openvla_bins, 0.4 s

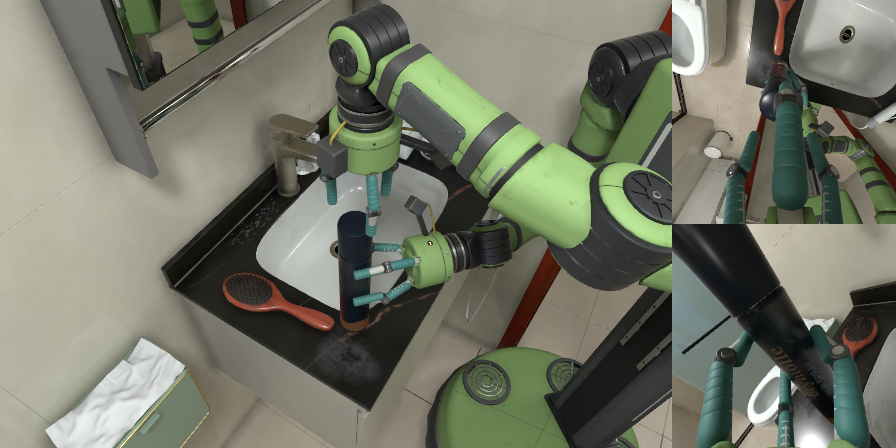R 30 83 744, -96 22 -17, -28 -72 64, 69. L 36 -25 647, 2 66 75, -20 -74 65, 73. Camera 791, -1 -66 -75

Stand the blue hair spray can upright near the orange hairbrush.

95 135 104 128 148 151 150 181 87 122 128 128 128 182
